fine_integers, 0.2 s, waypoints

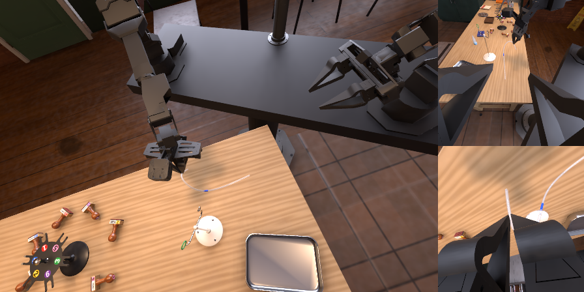R 503 -135 929, 33 7 -94, -28 96 -3, 3. L 304 176 1117, 51 -72 -48, -85 -49 -17, 52. Camera 615 123 1495, -35 -28 -90, -33 93 -16
50288,-13455,92904,-4061,27727,323,289,30417,17591,111698,20287,-13087,13329,5200

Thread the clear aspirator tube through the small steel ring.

50909,-13171,94246,-124,27835,2013,0,34864,16270,110133,20566,-14598,13356,4461
